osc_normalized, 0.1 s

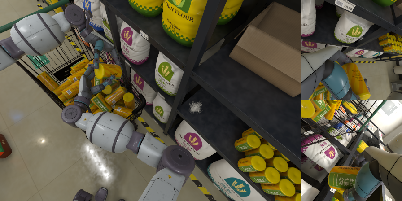R 677 164 1060, 91 -40 10, 41 91 -5, 68, tips 22 14 153, 30 102 155, 6 102 154. L 708 165 1070, -71 -56 -43, -67 37 64, 114, tips 21 10 152, 29 -127 155, 5 -121 155. Base. Camera 349 -226 1675, 42 19 -89, 44 -90 2

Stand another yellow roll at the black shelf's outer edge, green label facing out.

[0.000, 0.000, 0.000, 0.000, 0.000, 0.000, 0.16, 0.001, 0.014, -0.002, 0.001, -0.013, -0.003, 0.000, -0.011, 0.000, 0.000, 0.000, 0.000, 0.000, 0.000, 0.000, -0.66, 0.000, 0.000, 0.000, 0.000, 0.000, 0.000, 0.000, 0.000, 0.000, 0.000, 0.000, 0.000]
